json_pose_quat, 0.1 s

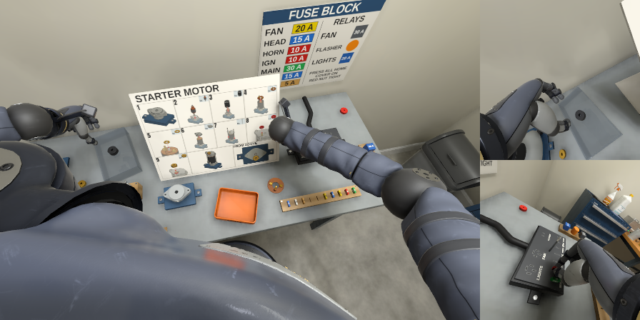R 551 -52 48, 16 -8 -98, 41 -90 14, 0, tips 15 42 123, 17 55 125, 7 45 63, -10 43 56, -22 41 51. L 278 573 160, 0 0 -100, -75 -66 0, 44, tips 15 -17 124, 23 -77 125, 6 -76 125, -10 -40 66, -21 -39 60. Base. Head 23 63. Camera 109 25 709, 42 18 -89, 39 -92 0
{"right": {"position": [0.551, -0.052, 0.048], "rotation": [0.058, 0.973, 0.214, 0.069], "gripper": 0.000, "thumb": [0.015, 0.042, 0.123], "index": [0.017, 0.055, 0.125], "middle": [0.007, 0.045, 0.063], "ring": [-0.010, 0.043, 0.056], "little": [-0.022, 0.041, 0.051]}, "left": {"position": [0.278, 0.573, 0.160], "rotation": [0.001, -0.912, 0.411, -0.001], "gripper": 0.044, "thumb": [0.015, -0.017, 0.124], "index": [0.023, -0.077, 0.125], "middle": [0.006, -0.076, 0.125], "ring": [-0.010, -0.040, 0.066], "little": [-0.021, -0.039, 0.060]}, "base": [0.000, 0.000, 0.000], "head": [0.398, 1.099]}

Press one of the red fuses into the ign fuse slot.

{"right": {"position": [0.547, -0.052, 0.041], "rotation": [0.056, 0.973, 0.215, 0.067], "thumb": [0.022, 0.081, 0.098], "index": [0.026, 0.015, 0.098], "ring": [-0.010, 0.043, 0.055], "little": [-0.021, 0.042, 0.051]}, "left": {"middle": [0.006, -0.075, 0.125], "ring": [-0.010, -0.040, 0.067]}, "head": [0.397, 1.099]}
